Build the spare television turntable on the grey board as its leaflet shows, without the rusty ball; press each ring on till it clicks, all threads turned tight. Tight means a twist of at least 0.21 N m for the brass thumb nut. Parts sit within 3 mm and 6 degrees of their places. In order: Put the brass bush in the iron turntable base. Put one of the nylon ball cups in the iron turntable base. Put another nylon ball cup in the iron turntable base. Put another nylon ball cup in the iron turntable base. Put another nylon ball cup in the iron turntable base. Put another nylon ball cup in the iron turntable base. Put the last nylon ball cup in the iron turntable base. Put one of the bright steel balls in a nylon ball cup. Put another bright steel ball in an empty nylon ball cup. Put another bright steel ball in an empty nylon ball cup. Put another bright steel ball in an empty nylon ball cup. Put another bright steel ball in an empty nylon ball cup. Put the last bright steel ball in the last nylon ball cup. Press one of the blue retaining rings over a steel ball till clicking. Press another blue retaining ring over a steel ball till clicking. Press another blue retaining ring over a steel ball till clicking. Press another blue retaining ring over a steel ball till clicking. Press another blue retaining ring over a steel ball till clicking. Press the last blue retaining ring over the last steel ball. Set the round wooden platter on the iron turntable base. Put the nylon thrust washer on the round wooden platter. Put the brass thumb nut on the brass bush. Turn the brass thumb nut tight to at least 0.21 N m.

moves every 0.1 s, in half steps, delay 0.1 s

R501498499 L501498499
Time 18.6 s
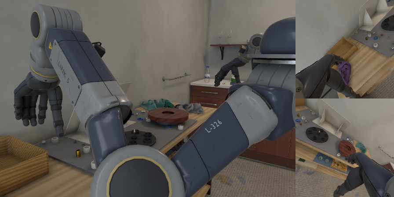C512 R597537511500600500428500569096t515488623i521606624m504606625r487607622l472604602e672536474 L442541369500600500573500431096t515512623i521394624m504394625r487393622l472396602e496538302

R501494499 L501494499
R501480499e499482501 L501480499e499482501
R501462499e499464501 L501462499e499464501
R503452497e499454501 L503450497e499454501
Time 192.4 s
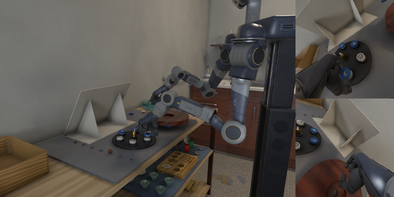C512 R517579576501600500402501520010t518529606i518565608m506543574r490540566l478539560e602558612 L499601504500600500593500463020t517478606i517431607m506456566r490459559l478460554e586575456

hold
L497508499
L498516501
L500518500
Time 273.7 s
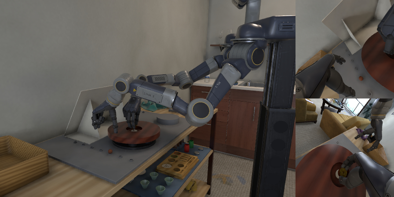C512 R482590515500600500463501407025t515526624i523566625m506566625r490543556l478541551e556539579 L454580474500600500585500447093t515507624i524399626m506399625r490460566l478461560e547552440

hold
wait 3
R505496503
hold
hold
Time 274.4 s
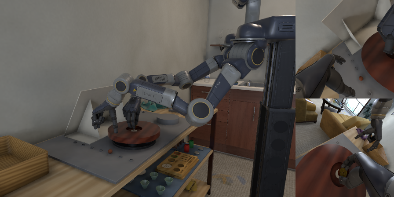C512 R483589515500600500463501407025t515526624i523566625m506566625r490543556l478541551e556539580 L454580474500600500585500447093t515507624i524399626m506399625r490460566l478461560e547552440

hold
R503500501
R503502501
R504502501
R504502501
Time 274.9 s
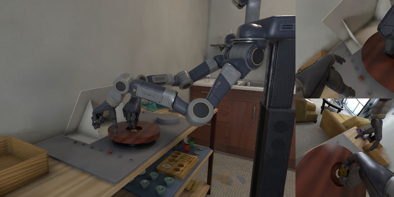C512 R482590515500600500463501407025t515526624i523566625m506566625r490543556l478541551e556539579 L454580474500600500585500447093t515507624i524399626m506399625r490460566l478461560e547552440

R503504501
R503504501
R503504501t499509498i500496499m500496499
R503504501
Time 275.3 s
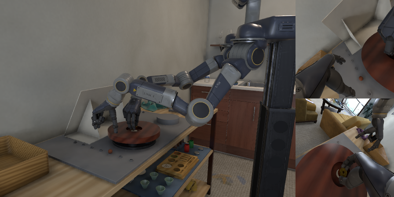C512 R483591515500600500463501407025t515526624i523566625m506566625r490543556l478541551e556539579 L454580474500600500585500447093t515507624i524399626m506399625r490460566l478461560e547552440

R504504501
R505504503
hold
hold
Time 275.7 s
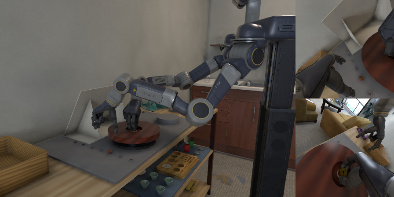C512 R483592515500600500463500407025t514527624i524566625m506567626r490543556l478541551e556540579 L454580474500600500585500447093t515507624i524399626m506399625r490460566l478461560e547552440

Rt502508498
hold
R503498501500502500500t502512497i499494499m499494498
R503498501500506500500t502514496i499493498m499492497
R503498501500514500500t502515496
R503498501500522500500
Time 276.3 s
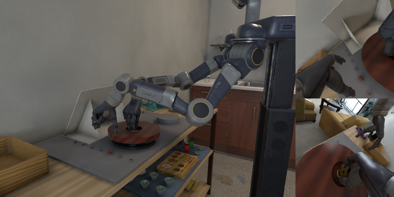C512 R483592515500600500460500408024t514527624i524566625m506566625r490543556l478541551e557540579 L454580474500600500585500447093t515507624i524399626m506399625r490460566l478461560e547552440

R503500501500540500500
R503500501500566500500e530544501
R503498501500582500500e539560479
R503498501500590500500
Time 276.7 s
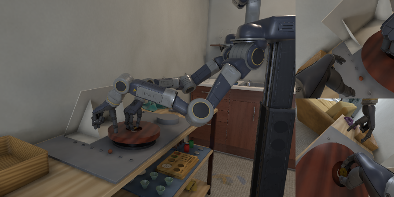C512 R483592515501600500423501436024t514527624i524566625m506566625r490543556l478541551e563549580 L454580474500600500585500447093t515507624i524399626m506399625r490460566l478461560e546552440

R503498501500590500500
R503498501502590499500
R503500503502590499500
R501498504501590502500
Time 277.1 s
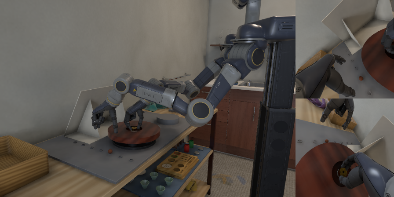C512 R483592515501600500401501490024t515527624i524566625m506566625r490543556l478541551e565552574 L454580474500600500585500447093t515507624i524399626m506399625r490460566l478461560e546552440

R503498503501576502500t501507498i499496499m500497499
R503498503500552500500t499500500i499500500m500501500
R501498504500528500500t500499500i500501500m500502500
Rt500498500i500503500m500503500
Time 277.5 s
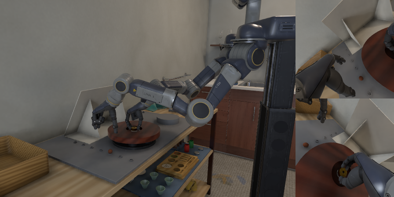C512 R483592515500600499408500539027t515525624i524567625m506567625r490543556l478541551e562550562 L454580474500600500585500447093t515507624i524399626m506399625r490460566l478461560e546552440

R503498501500502500500t500497500i500504500m500504500
Ri500503500
hold
Ri500501500m500501500r500499502l500499501
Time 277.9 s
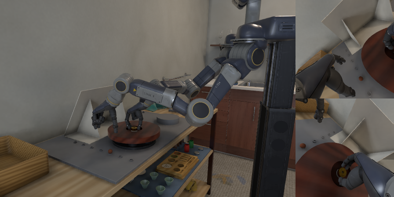C512 R482592515500600499408500540033t514523624i524571625m506570625r490543556l478541551e562549562 L454580474500600500585500447093t515507624i524399626m506399625r490460566l478461560e546552440

Rm500501500r500498506l501498505
R502500499r500498506l501499504
Rr500500502
Rr500500502l500500502
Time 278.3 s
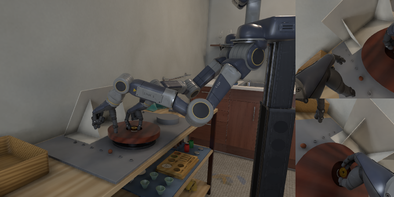C512 R482593515500600499408501540034t514522624i524571625m506571625r490540562l479540555e562549562 L454580474500600500585500447093t515507624i524399626m506399625r490460566l478461560e546552440

Rm501500500r500500502
hold
Rr500500502l500500502
R503500501500496500500r500500502
R503500501500490500500t501498500i500502500m500502500r500500502
R503494501500480500500l501500501
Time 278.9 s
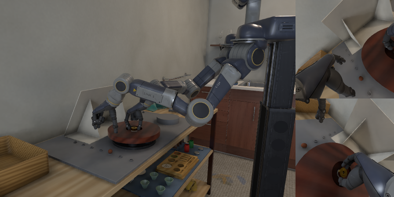C512 R482593515500600499407501538034t514522624i524571625m507572625r490541565l478540558e562549562 L454580474500600500585500447093t515507624i524399626m506399625r490460566l478461560e546552440

R503488503500464500500
R503490503500434500500e508510552
R503496503500406500500e510508564
R503498503500400500500e503496562
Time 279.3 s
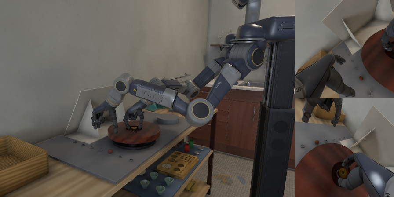C512 R483591515501600500400501500038t515520624i524573625m507573625r490541566l479540559e564551569 L454580474500600500585500447093t515507624i524399626m506399625r490460566l478461560e546552440

R503498501498406501500
R501498502498410501500
R501498502498410501500
R503498501498412501500t500505500i500495500m500495500e468458498
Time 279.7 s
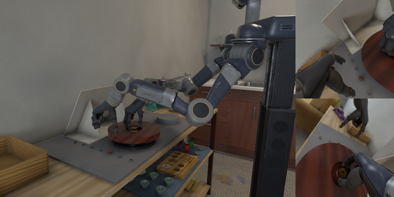C512 R482592515501600501430501428038t515520624i524573625m507573625r490541566l479540559e562548579 L454580474500600500585500447093t515507624i524399626m506399625r490460566l478461560e546552440

R503496501498416501500
R503496501498418501500t500505500i500495500m500495500
R502500499497426499500t500504500i500495500m500495500
R502506499500444500500t500503500
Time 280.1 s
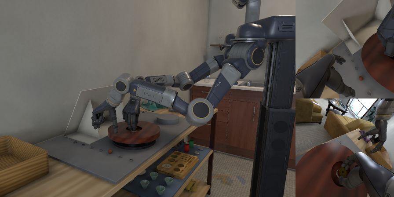C512 R482592515500600501477501403027t515526624i524568625m507568625r490541566l479540559e556540575 L454580474500600500585500447093t515507624i524399626m506399625r490460566l478461560e547552440

R504508501500472500500i499499499m500499499
R507506502500506500500t500508498i499497499m500498499r500500498l500500498
R506502504500536500500t501514496i499495498m500496498r500500497
R506502504500560500500r500500497l501500497
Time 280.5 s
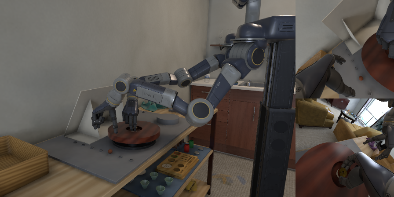C512 R482593515500600501488501401025t514526624i524567625m507566625r490541565l479540558e552534568 L454580474500600500585500447093t515507624i524399626m506399625r490460566l478461560e547552440

R506502500500574500500t503513497i499493499m499494499r500500497
R506500498500584500500i499492499m499494498r500500497l501501498e549568516
R505500496500590500500t504512497r500500497l500500498e556576478
R504500499500596500500r500500497l500500498e552566458
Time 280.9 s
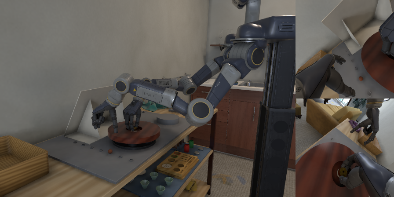C512 R482593515501600500430501429023t513527624i524566625m506565625r490541561l479540555e564551575 L454580474500600500585500447093t515507624i524399626m506399625r490460566l478461560e547552440

R504500499501598502500e539544452 Le496492495
R504500499501598502500r500501497l500501498e526524443
R504500499500600500500
R504500499502600499500t504511498i499495499m500496499
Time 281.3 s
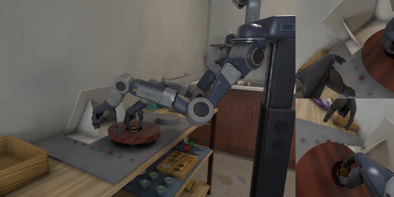C512 R482593515501600499401501485023t513528624i524566625m506565625r490541558l479541553e570558567 L454580474500600500585500447093t515507624i524399626m506399625r490460566l478461560e546551439

R502500499503580501500t502504499i500498499m500498499r500500501
R502500499501552502500t500499500i500501500m500501500l500499501
R504500499501526502500t500498500i500502500m500502500r500499501
Rt500497500i500503500m500503500
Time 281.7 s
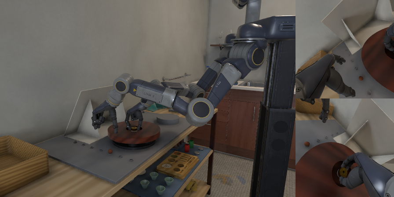C512 R482593515500600499406501535026t513526624i524567625m506566625r490541558l478540553e568555557 L454580474500600500585500447093t515507624i524399626m506399625r490460566l478461560e546551439

R503498501500502500500t500497500i500504500m500503500
Rm500503500
Rt501499500r500500502l501500502
Rt502499500m500502500r500500504l501499502
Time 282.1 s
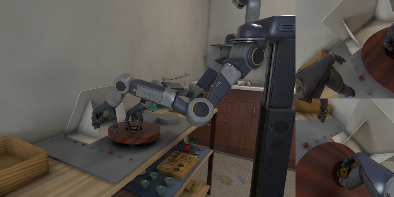C512 R483593515500600499407501537033t512523624i524571625m506570625r490540559l478540553e568554556 L454580474500600500585500447093t515507624i524399626m506399625r490460566l478461560e546551439

R501498504r500499503l501498503
Rr500500502l500499503
Rr500500502
Rr500500502
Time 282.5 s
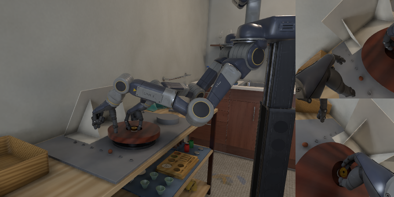C512 R482593515500600500407501536034t514523624i524571625m506572625r490540562l479538557e568554556 L454580474500600500585500447093t515507624i524399626m506399625r490460566l478461560e546551439

Rr500500502l500500502
Rr500500502
hold
R503500501500496500500l500501501
R503496501500486500500t501498500i500502500m501502500
R503488501500474500500
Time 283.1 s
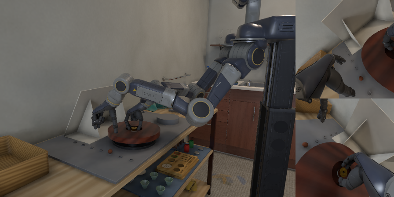C512 R482593515500600500406501535034t514523624i524571625m506572625r490540565l478539559e568554556 L454580474500600500585500447093t515507624i524399626m506399625r490460566l478461560e546551439

R503486501500454500500
R503492503500422500500
R503498503500402500500
R501498502498400501500
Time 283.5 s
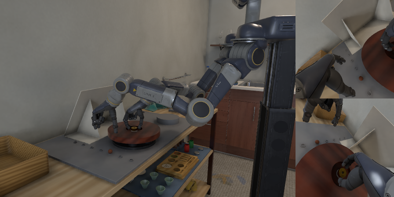C512 R483592515501600500400501499038t515521624i524573625m507573625r490540565l478539560e570557562 L454580474500600500585500447093t515507624i524399626m506399625r490460566l478461560e546551439

R503498501498402501500
R503498501498402501500
R502498499498402501500t500503500i500496500m500497500e452450520
R501498502498410501500t500504500i500495500m500496500
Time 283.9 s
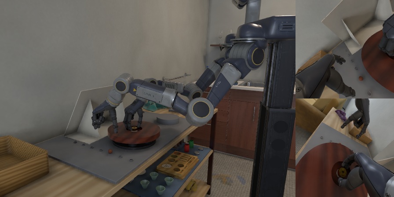C512 R483592515501600501428501431038t515521624i524573625m507573625r490540565l478539560e567554570 L454580474500600500585500447093t515507624i524399626m506399625r490460566l478461560e546551439

R501496504498418501500i500495500m500496500
R503498501497426499500t500503500i500495500m500496500
R504504499500442500500t500503501m500496501
R506508500500470500500i500499500m500496501
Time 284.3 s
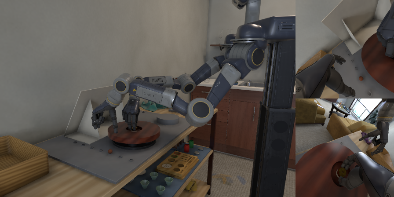C512 R482592515500600501487501401028t515525624i524568626m507568625r490540565l478539560e553537565 L454580474500600500585500447093t515507624i524399626m506399625r490460566l478461560e546552439

R505506503500504500500t499500500i499498500m499500500
R504502505500534500500t500506498i499496499m499498498r500501499l501500499e521540531
R506500504500558500500t501512496i499493498m500496497r500500497l501500497
R504500501500572500500t502513497i499492498m500494498e552570525
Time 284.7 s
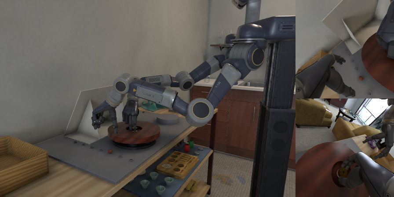C512 R482593515501600501478501402025t514527624i524567626m506566625r490540565l479539559e558544570 L454580474500600500585500447093t515507624i524399626m506399625r490460566l478461560e546552439

R504498499498582501500i499492498r500500497l501500497e560574491
R504498499501594502500i499491498m500494499r500500497e567572459
R502498499501602502500t504512497l500500498e564558433
R503498501500606500500t504513497r500500497l500500498e555538417
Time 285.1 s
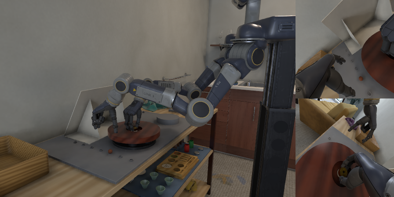C512 R482593515501600500423501436024t513527624i524566625m506565625r491540561l479539556e572559563 L454580474500600500585500447093t515507624i524399626m506399625r490460566l478461560e546551439

R503498501502606499500e538516416
R504500501502606499500t504513497r499501498l500501498
R504500501502596499500t503508498i499495499m500497499l500500499
R502498499503570501500t501502500i500499500m500499500r500500501l500500501
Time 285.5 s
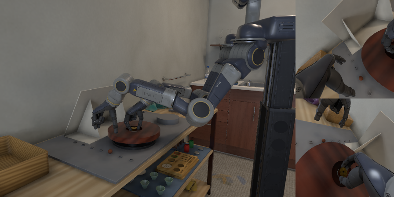C512 R482593515501600499400501501023t514527624i525566626m506565625r490540558l479540553e577561551 L454580474500600500585500447093t515507624i524399626m506399625r490460566l478461560e546551439

R502498499503544501500t500499500i500501500m500501500
R502498499502520499500t500498500i500503500m500503500
Rt501497500i500504500m500504500
R504498501500500500500t501497500i500504500m500504500
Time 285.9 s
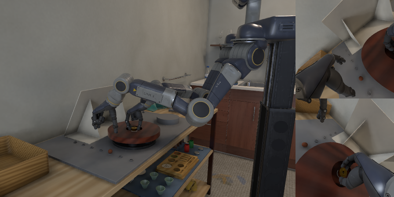C512 R482593515500600500407500537027t513524624i525567626m506566625r491540559l479540554e575557545 L454580474500600500585500447093t515507624i524399626m506399625r490460566l478461560e546551439

R504498501i500503500m500503500
Rt500499500i500503500m500502500r500500502l500500502
Rt501500500i499501500m500502500
Rr500500502
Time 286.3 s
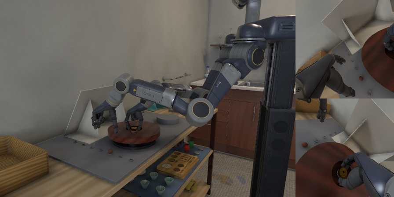C512 R482593515500600500407500537034t514522624i525572626m507571625r491540560l479540555e575557545 L454580474500600500585500447093t515507624i524399626m506399625r490460566l478461560e546551439

R503500501500498500500r500500502l500500502
R503500501500494500500t500499500i500501499m500501500
R503494501500482500500t500498500m500501500r500500502l500500502
R503488501500470500500i500501500m500501500r500500502
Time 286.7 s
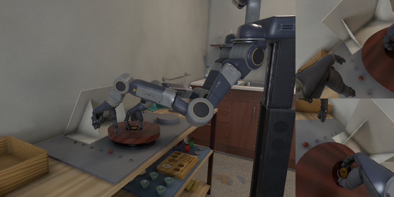C512 R482593515500600500406500535035t515522624i524572625m507572625r491540563l478540557e575558545 L454580474500600500585500447093t515507624i524399626m506399625r490460566l478461560e546551439

R503488501500446500500
R503494501500418500500r499500502l501499501
R503498503500402500500
R501498504498398501500
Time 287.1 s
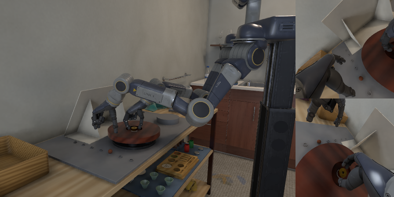C512 R483592515501600501400501495038t515520624i524573625m507573625r490540565l478539559e576561551 L454580474500600500585500447093t515507624i524399626m506399625r490460566l478461560e546551439

R501498502498398501500
R503498501498396501500
R503496501498402501500t500505500i500495500m500495500
R503496501498412501500
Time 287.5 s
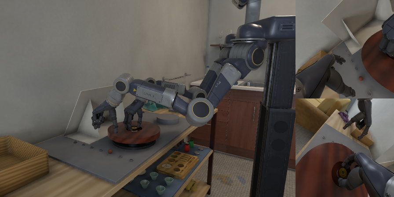C512 R483592515500600501432501426038t515520624i524573625m507573625r490540566l479539560e570557558 L454580474500600500585500447093t515507624i524399626m506399625r490460566l478461560e546551439

R503498501497420499500i500495500m500495500
R503502501499434498500t500504500i500496500m500496500
R503506501500450500500i500497500
R504508501498480501500t500499500i500499500m500499500
